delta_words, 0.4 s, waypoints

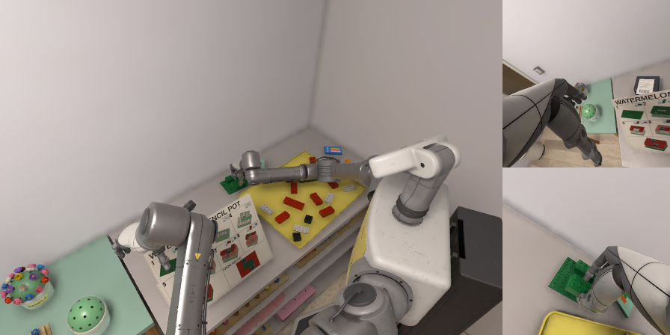R -76 1064 1053, 1 100 0, -52 1 86, 14, tips 15 29 134, 18 70 135, 7 49 67, -11 47 60. L -262 675 411, 0 100 0, 91 0 -41, 104, tips 9 10 133, 25 -112 135, 6 -113 135, -11 -113 131. Base. Camera 1913, -1 68 73, 100 1 0

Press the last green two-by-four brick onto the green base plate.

R right 3 down 16 away 2 close 14t503525492i502476491m500499501r500500500 L right 1 up 1 tipaway 0 B500500500
